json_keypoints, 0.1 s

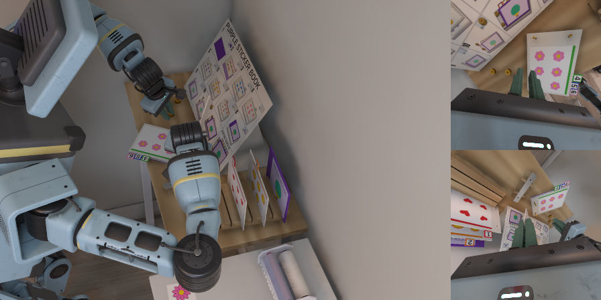R 456 -154 1021, 28 44 -85, -65 74 16, 2. L 532 96 929, 33 6 -94, -86 -38 -33, 13. Base. Camera -68 -1040 2154, 40 55 -73, 83 -55 4
{"right": {"points": [422.6, -206.3, 1122.9, 463.6, -161.7, 1018.8, 449.3, -145.5, 1022.4]}, "left": {"points": [491.9, 88.7, 1041.8, 517.3, 89.5, 923.4, 546.1, 102.2, 934.3]}, "base": [0.0, 0.0, 0.000]}

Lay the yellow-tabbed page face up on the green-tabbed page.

{"right": {"points": [400.4, -182.3, 1076.3, 452.1, -121.5, 986.2, 442.5, -105.6, 993.6]}, "left": {"points": [492.0, 88.6, 1042.3, 517.4, 89.4, 923.8, 546.2, 102.1, 934.8]}, "base": [0.1, 0.0, 0.000]}
